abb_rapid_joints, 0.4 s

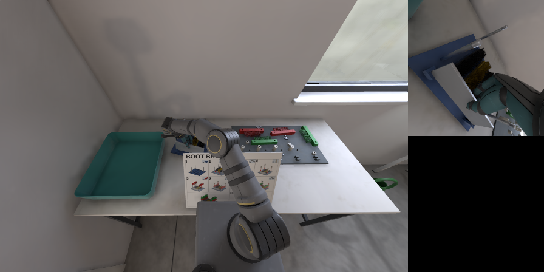R joints -19 62 34 64 -60 78 74, 497 247 87, -38 -25 -89, 89 -36 -28, 1, tips 12 31 105, 20 44 106, 5 45 105. Torso joints 581. Base. Head 0 50. Camera 17 160 749, 64 0 -77, 0 -100 0
MoveAbsJ [-19.2,61.6,34.0,63.9,-59.6,77.7,74.1], vmax, fine, tool0;
g_MoveTo 0.6;
Set_thumb [12.4,31.3,104.8];
Set_index [20.2,43.5,105.6];
Set_middle [5.3,45.4,104.9];
Set_torso [580.7];
Set_base [0.0,0.0,0.0];
Set_head [0.0,49.9];

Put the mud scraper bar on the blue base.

MoveAbsJ [-25.3,55.9,28.3,76.5,-67.9,74.2,92.0], vmax, fine, tool0;
g_MoveTo 0.0;
Set_thumb [13.5,43.5,100.7];
Set_index [18.0,34.9,102.2];
Set_middle [4.7,40.8,102.7];
Set_base [0.0,-0.1,0.0];
